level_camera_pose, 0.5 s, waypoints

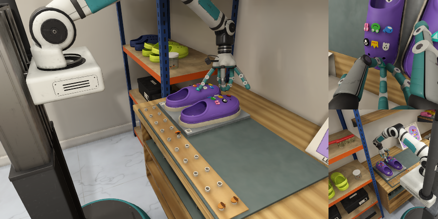R 251 419 918, 0 94 -34, 37 32 87, 14, tips 0 -15 146, 101 -33 139, 9 11 147, -9 13 147, -99 -33 140. Base. Camera 541, -2 49 87, 100 5 0
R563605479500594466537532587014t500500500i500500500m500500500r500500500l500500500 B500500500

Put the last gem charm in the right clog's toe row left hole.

R561609479503593463536533587001t500503498m497498498r503497498l499500499
